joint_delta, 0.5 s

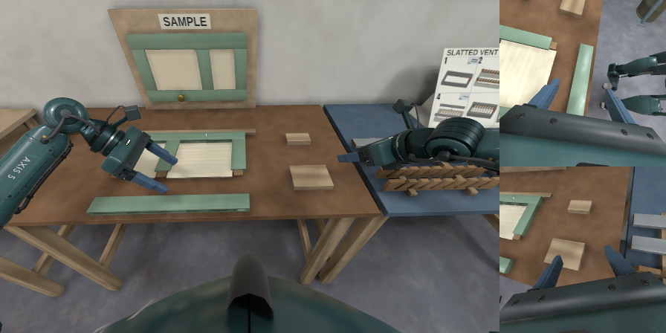R joints 99 74 -112 115 -112 34 27, 521 -283 131, 64 31 -70, 43 -90 -1, 79. L joints 37 49 -26 103 -84 90 -53, 447 199 132, 1 -67 -74, -100 -2 1, 84. Torso joints 358. Base. Head 0 45. Camera 111 0 489, 71 0 -70, 0 -100 0

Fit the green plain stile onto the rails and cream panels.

L418512492449473444394500
